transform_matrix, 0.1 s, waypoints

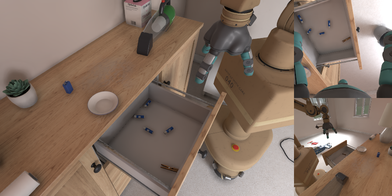R 429 158 418, 0 0 -100, 0 100 0, 133, tips 0 -80 120, 69 40 120, -69 40 120. Camera 695 505 726, -12 -65 -75, -98 20 -1
matrix: -1.000 0.000 0.000 0.429 0.000 1.000 0.000 0.158 0.000 0.000 -1.000 0.418; gripper: 0.133; thumb: 0.000 -0.080 0.120; index: 0.069 0.040 0.120; middle: -0.069 0.040 0.120

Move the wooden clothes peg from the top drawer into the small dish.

matrix: -0.994 -0.096 -0.060 0.450 -0.098 0.995 0.029 0.164 0.057 0.035 -0.998 0.379; gripper: 0.118; thumb: 0.000 -0.068 0.120; index: 0.058 0.034 0.120; middle: -0.058 0.034 0.120
